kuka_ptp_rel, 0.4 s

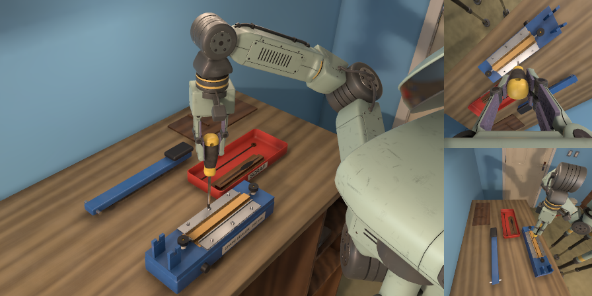R joints 38 112 -57 107 123 -112 102, 578 139 244, 0 0 -100, 35 94 0, 31. Torso joints 606. Base. Camera -89 557 793, 68 -46 -57, -53 -84 4

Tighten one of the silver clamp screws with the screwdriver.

PTP_REL {A1 0.38, A2 0.07, A3 0.29, A4 0.30, A5 0.26, A6 0.30, A7 -47.04}
GRIP(21.6)
SET_torso({t1 -0.9})
